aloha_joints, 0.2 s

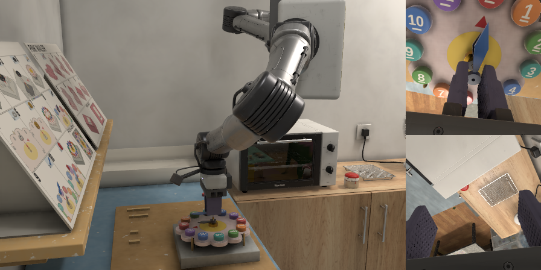R joints 108 31 72 121 72 89 26, 48 -623 488, 0 0 -100, 0 -100 0, 94. L joints -1 75 -49 134 42 -69 86, 225 345 122, 0 0 -100, 44 -90 0, 15. Torso joints 492. Base. Camera -22 1325 542, 26 -94 -21, -96 -27 -1
[-0.015, 1.318, -0.854, 2.342, 0.729, -1.203, 1.500, 0.16, 1.889, 0.541, 1.250, 2.103, 1.260, 1.561, 0.455, 1.00, 0.492, 0.000, 0.000, 0.000]

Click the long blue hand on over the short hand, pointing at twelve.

[-0.022, 1.305, -0.859, 2.321, 0.717, -1.193, 1.502, 0.00, 1.889, 0.541, 1.250, 2.103, 1.260, 1.561, 0.455, 1.00, 0.492, 0.000, 0.000, 0.000]
